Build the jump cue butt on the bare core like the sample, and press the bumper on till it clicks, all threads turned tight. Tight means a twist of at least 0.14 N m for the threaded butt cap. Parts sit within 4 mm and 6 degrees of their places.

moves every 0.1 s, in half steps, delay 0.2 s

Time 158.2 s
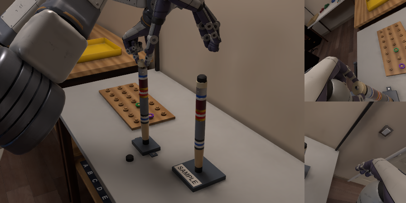C526 R509549411500600500598500519096t515488623i521606624m504606625r487607622l472604602e455543341 L487591508501600501576500435012t516473624i516436626m507455563r490457556l478458550e430530516

hold
hold
hold
L502500500498516500500
L502500500500536500500
L500500502500564500500
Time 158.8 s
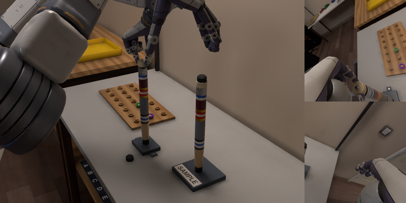C526 R510549411500600500598500519096t515488623i521606624m504606625r487607622l472604602e455543341 L487591508500600500575500434012t516473624i516436626m507455563r490457556l478458550e430530516

L500502502500588500500e460476530
L500502502500604500500
L500500502500606500500e443482555
L500502502500604500500e446504574
L500502502500604500500
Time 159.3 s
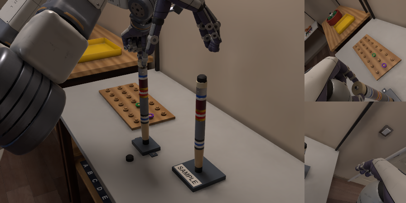C526 R509549411500600500598500519096t515488623i521606624m504606625r487607622l472604602e455543341 L487591508500600500514500401012t515473624i516436626m507455563r490457556l478458550e419525525

L501502504500604500500
L501500504500604500500
L500502502500604500500
L503502503500604500500
L503502503498606500500e450566575
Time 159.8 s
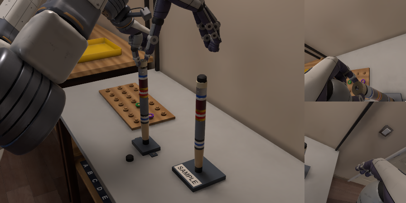C526 R510549411500600500598500519096t515488623i521606624m504606625r487607622l472604602e455543341 L488591509500600500428500431012t516473624i516436626m507455563r490457556l478458550e405533548

L503502503498606500500
L502502501498602500500
L502502501498600500500e500584543
L502502501498602500500e522594534
L503502503498604500500
